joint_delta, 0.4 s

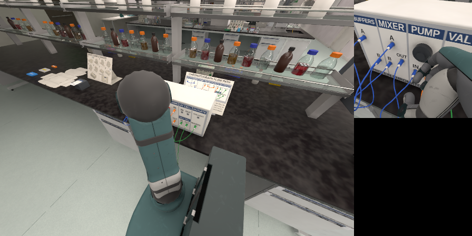R joints 46 5 134 -7 57, 436 -334 1023, 63 8 -77, 3 -100 -7, 12, tips 17 28 106, 17 66 108, 6 44 74. Torso joints 606. Base. Head -66 46. Camera -27 99 1559, 29 -64 -72, -91 -41 0

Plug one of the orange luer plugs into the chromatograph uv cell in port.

R489516491479446501t500500500i500500500m500500500 B500500500 E501500
